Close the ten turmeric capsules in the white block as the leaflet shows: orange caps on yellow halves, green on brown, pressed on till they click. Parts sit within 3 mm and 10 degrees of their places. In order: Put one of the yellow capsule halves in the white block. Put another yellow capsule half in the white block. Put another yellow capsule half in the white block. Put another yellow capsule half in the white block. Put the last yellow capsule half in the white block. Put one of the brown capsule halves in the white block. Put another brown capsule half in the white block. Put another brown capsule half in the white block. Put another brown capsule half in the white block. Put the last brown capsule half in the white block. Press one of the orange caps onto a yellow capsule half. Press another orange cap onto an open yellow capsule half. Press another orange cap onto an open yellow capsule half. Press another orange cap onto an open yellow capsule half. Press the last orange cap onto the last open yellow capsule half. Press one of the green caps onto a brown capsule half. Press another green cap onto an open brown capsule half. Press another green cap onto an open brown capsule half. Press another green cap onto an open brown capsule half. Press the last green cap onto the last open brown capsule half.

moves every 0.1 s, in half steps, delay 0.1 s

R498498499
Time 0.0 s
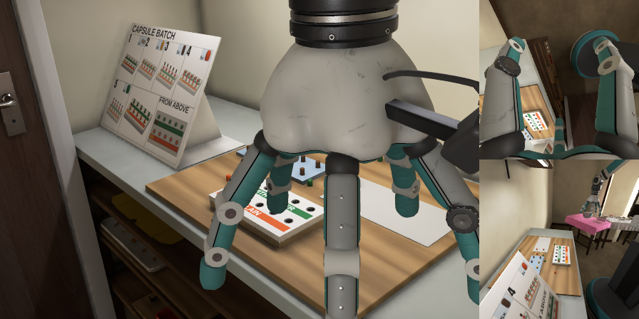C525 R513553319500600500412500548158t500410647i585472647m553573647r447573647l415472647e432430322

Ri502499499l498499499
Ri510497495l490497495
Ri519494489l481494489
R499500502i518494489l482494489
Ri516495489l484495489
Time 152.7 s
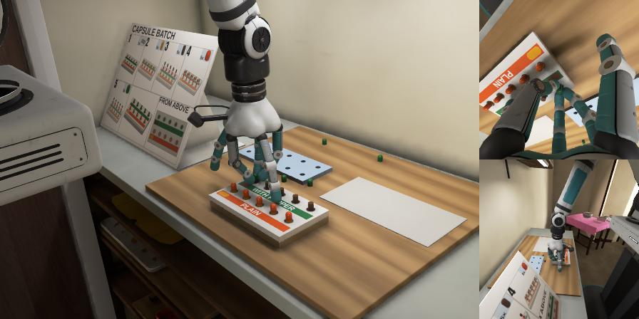C525 R499602450500600500579500562009t500487647i590471645m507511647r493510647l411471645e466448418

R499496498t500500499m501501499r499501499
Rt500496499i502499499m503504499r497504499l498499499
R501494496t500498500i508497496m502502500r498502500l492497496
R500484498t500497500i509497495r498502500l491497495
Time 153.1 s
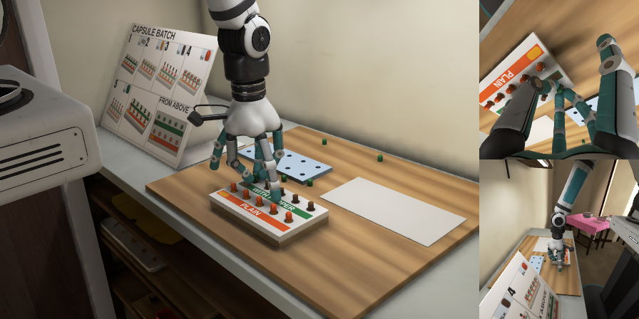C525 R499601451500600500579500562014t500485646i590471645m509513646r492512646l410471645e465448418

R500476498500504500500i513496492l487496492
R502472499500514500500i511496492l487496491
R506474501500528500500i511496492l489496492
R513482507500554500500i509497492l491497493
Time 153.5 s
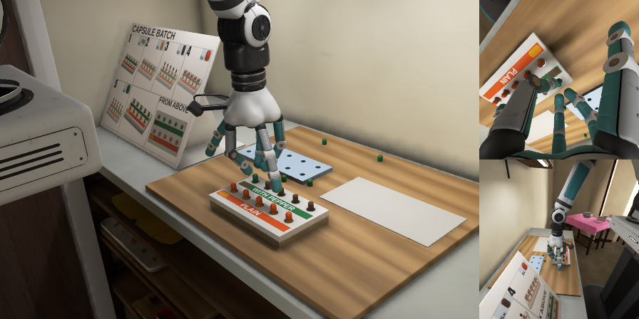C525 R499596451500600500583500556017t500484646i604466636m510514646r491514646l395466636e463445416

R519492513500578500500
R523498516500590500500i504499496l497499497
R523498514500594500500
R523498514502596500500l499500499
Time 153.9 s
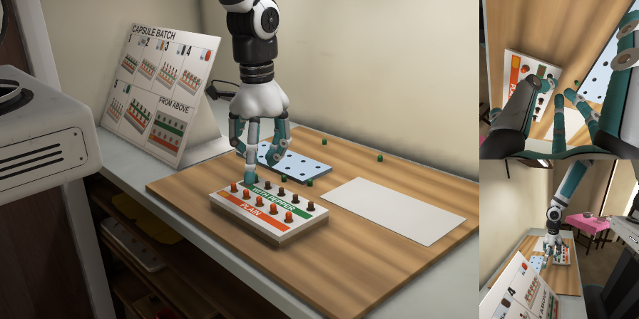C525 R504595455500600499600500491017t500484646i612464630m510514646r491514646l390464631e464446416

R523500514502596500500
R521504514500592500500
R521506514500586500500l496499497
R517506513500572498500l497499497
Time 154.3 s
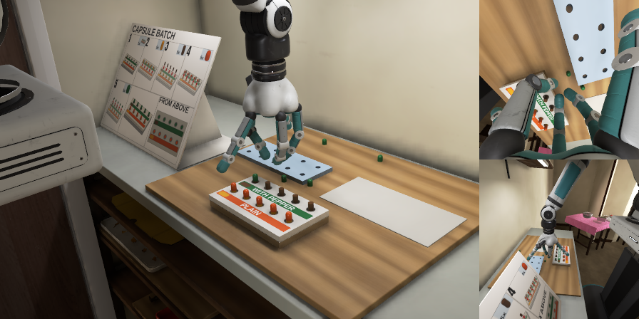C525 R508596458500600500576500435017t500484646i612464629m510514646r490514646l389464631e466448418

R514504510500560498500l498499498
R509502506500544500500
R506502501500528500500
R504500499502516499500
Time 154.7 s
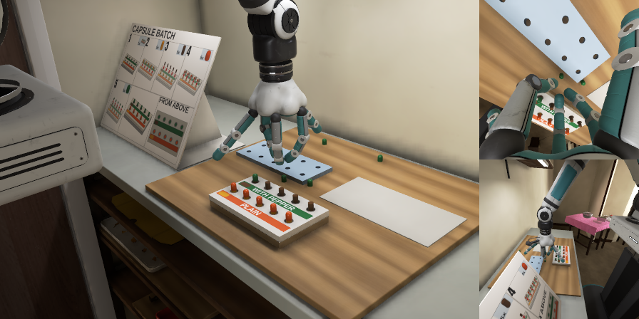C525 R511597460500600499542500409017t500484646i612464629m510514646r490514646l386463628e468451419

hold
R499498498500502500500
hold
hold
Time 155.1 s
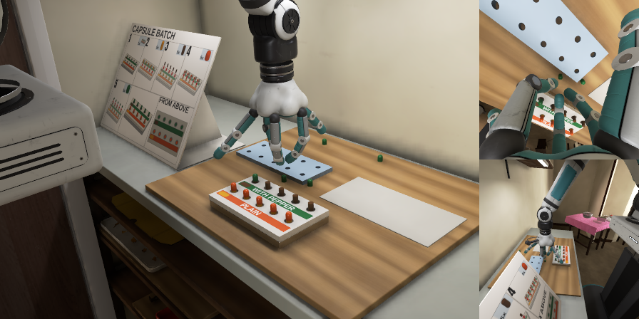C525 R512597460500600500539500408017t500484646i612464629m510514646r490514646l387463629e468451419

R500498498
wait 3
R497512495
R498524493
R498530491
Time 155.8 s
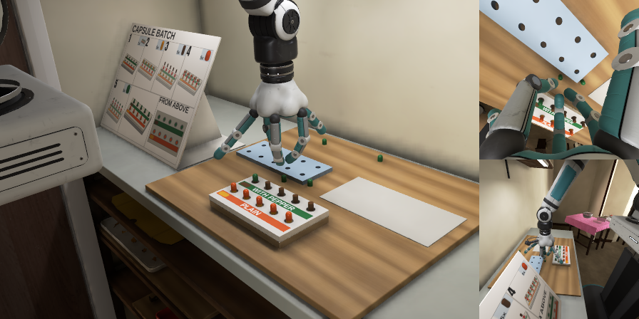C525 R511599460500600500539500408017t500484646i612464629m510514646r490514646l387463629e470453420

R498530491
R497528495
R497524497
R499518498
